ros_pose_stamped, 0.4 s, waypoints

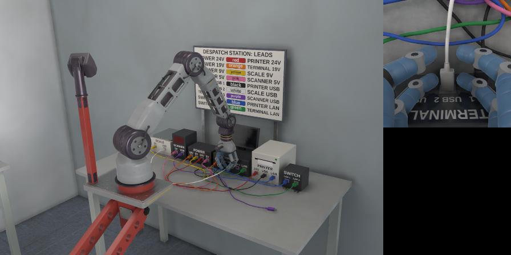R 760 -187 849, 0 -1 -100, 10 99 -1, 21, tips 18 -18 146, 18 18 146, -18 19 146, -18 -19 147. Base. Camera -838 -1024 1661, 80 52 -31, 54 -84 -4
pose: {position: {x: 0.7604, y: -0.1869, z: 0.8491}, orientation: {x: -0.052, y: -0.999, z: 0.004, w: 0.002}}
gripper: {position: 0.0206}
thumb: {thumb_x: 0.0183, thumb_y: -0.0183, thumb_z: 0.1461}
index: {index_x: 0.0184, index_y: 0.0183, index_z: 0.1463}
middle: {middle_x: -0.0184, middle_y: 0.0192, middle_z: 0.1465}
ring: {ring_x: -0.0184, ring_y: -0.0189, ring_z: 0.1466}
base: {forward: 0.0000, left: 0.0000, turn_left: 0.000}

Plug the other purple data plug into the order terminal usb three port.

pose: {position: {x: 0.7581, y: -0.1870, z: 0.8581}, orientation: {x: -0.052, y: -0.999, z: 0.004, w: 0.002}}
gripper: {position: 0.0313}
thumb: {thumb_x: 0.0183, thumb_y: -0.0248, thumb_z: 0.1462}
index: {index_x: 0.0184, index_y: 0.0249, index_z: 0.1464}
middle: {middle_x: -0.0184, middle_y: 0.0247, middle_z: 0.1459}
ring: {ring_x: -0.0184, ring_y: -0.0247, ring_z: 0.1461}
